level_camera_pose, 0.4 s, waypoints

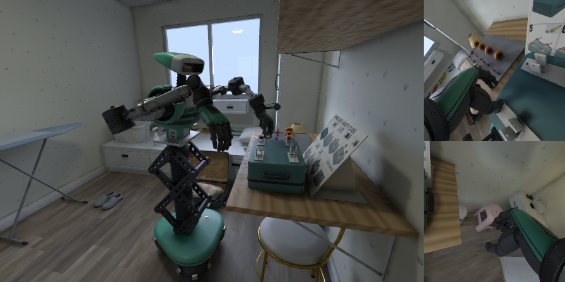R 19 220 650, 1 100 0, 57 0 -82, 42, tips 15 18 125, 21 75 125, 4 76 125, -12 76 122, -28 78 109. L 290 317 1078, -1 100 0, -65 -1 -76, 37, tips 18 -23 124, 24 -75 125, 6 -76 125, -10 -40 66, -22 -39 59. Base. Camera 1336, -1 30 95, 100 4 0
R505555412501600500557500418042t500500500i500500500m500500500r500500500l500500500 L572579519499600500435499424037t500500500i500500500m500500500r500500500l500500500 B500500500

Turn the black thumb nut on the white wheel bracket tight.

R504555413501600500557500418042t500500499 L567579520499600499435499424044t499507501m500501500
